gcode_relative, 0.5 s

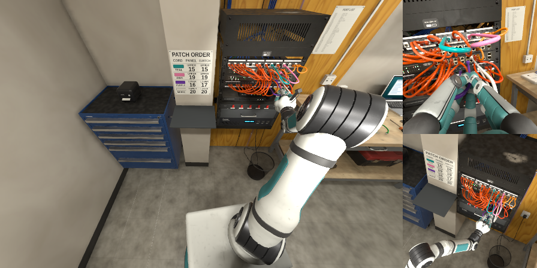R 650 -387 1226, 94 -31 13, -4 -49 -87, 2, tips 0 -9 149, 9 -2 152, 6 7 151, -4 8 151, -7 -2 151. Base. Camera 21 173 1622, 68 -10 -73, -15 -99 0

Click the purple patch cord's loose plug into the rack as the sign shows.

G91 G1 X1.9 Y-1.4 Z-0.8 A0.5 B-0.5 C0.1 S66.0
